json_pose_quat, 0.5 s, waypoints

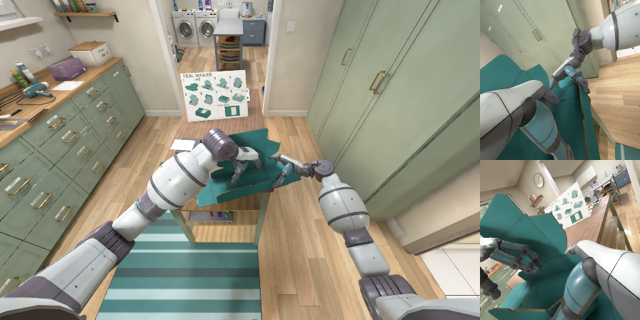R 636 -131 893, -27 88 -39, 96 29 -1, 119, tips 21 -20 146, 29 138 147, 6 142 146. L 589 -28 951, 3 3 -100, -65 76 0, 119, tips 21 14 152, 30 -129 154, 6 -130 155. Base. Head 0 47. Camera 109 0 1546, 68 0 -73, 0 -100 0
{"right": {"position": [0.636, -0.131, 0.893], "rotation": [0.444, -0.499, -0.668, -0.327], "gripper": 0.119, "thumb": [0.021, -0.020, 0.146], "index": [0.029, 0.138, 0.147], "middle": [0.006, 0.142, 0.146]}, "left": {"position": [0.589, -0.028, 0.951], "rotation": [0.019, -0.349, 0.937, 0.009], "gripper": 0.119, "thumb": [0.021, 0.014, 0.152], "index": [0.030, -0.129, 0.154], "middle": [0.006, -0.130, 0.155]}, "base": [0.000, 0.000, 0.000], "head": [0.001, 0.821]}

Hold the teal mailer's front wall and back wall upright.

{"right": {"position": [0.636, -0.131, 0.891], "rotation": [0.445, -0.500, -0.668, -0.326], "thumb": [0.019, -0.020, 0.146], "index": [0.029, 0.137, 0.147], "middle": [0.006, 0.142, 0.145]}, "left": {"position": [0.570, -0.016, 0.967], "rotation": [-0.072, -0.492, 0.867, -0.039], "thumb": [0.022, 0.018, 0.150], "index": [0.030, -0.132, 0.152], "middle": [0.006, -0.133, 0.153]}}
